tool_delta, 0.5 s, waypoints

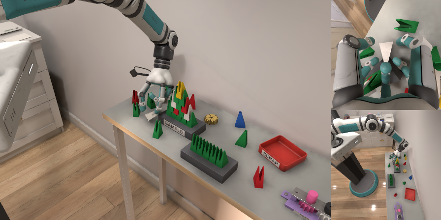R -48 606 863, -17 85 -49, 79 42 46, 51, tips 0 -53 147, 49 -16 147, 16 22 146, 12 -17 93, -25 -8 147. Base. Camera 652, -1 58 82, 100 2 0

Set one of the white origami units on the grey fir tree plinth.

R498502507500500500499t500500500i500500500m500499501r500500500l500500500 B500500500
